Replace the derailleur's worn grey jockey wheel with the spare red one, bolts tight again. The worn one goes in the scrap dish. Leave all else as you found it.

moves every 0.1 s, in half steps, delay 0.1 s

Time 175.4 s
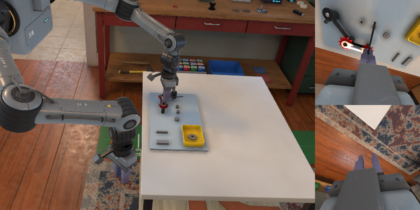C536 R484717441500600500573500431025e424622410 L525720568500600500519500402003e474628613

L498500490500612500500
L497500489500616500500e506476492
L494500490500616500500e507472495
L493500492500616500500e505474498
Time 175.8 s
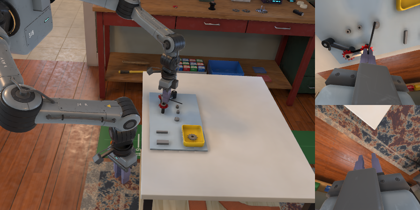C536 R484717441500600500573500431025e424622410 L525720566500600500437500422003e476623611

L492500494500616500500e504476500
L491500495500616500500e504474500
L490500497499616502500e505472498
L491500500499618502500
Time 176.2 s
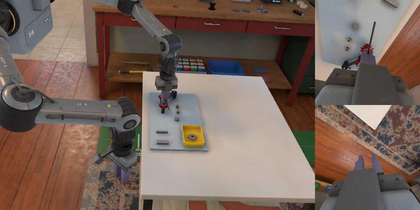C536 R484717441500600500573500431025e424622410 L523720565500600500401500488003e477619611

L490500502500618500500
L491500504500616500500
L493500505500616500500
L495500506500616500500e504464493
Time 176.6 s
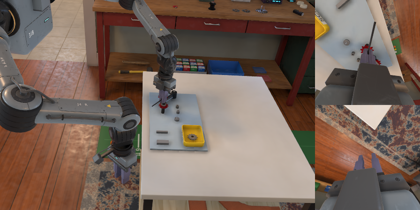C536 R484717441500600500573500431025e424622410 L521720566500600500436500577003e478611611

L496500507500618500500e504460488
L498500508500618500500e503476495
L501500507500616500500e502486496
L503500508500616500500e501490498
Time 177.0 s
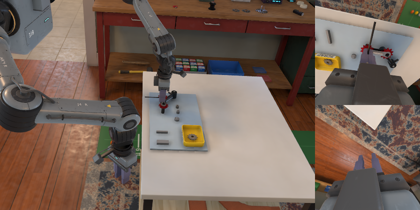C536 R484717441500600500573500431025e424622410 L520721568500600500519500598003e479605610

L505500507500614500500e500496500
L506500505500612500500e499500502
L507500504500612500500e501500498
L508500502500612500500e502502496
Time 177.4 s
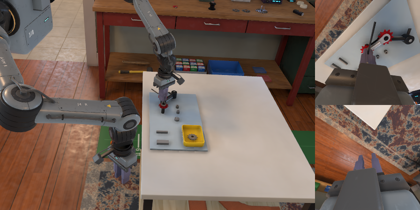C536 R484717441500600500573500431025e424622410 L521721569500600500581500559003e479605610

L509500500500612500500e499504497
L510500498500610500500e498508499
L505496498498574499500e502506505
L501490498498518499500e500506513
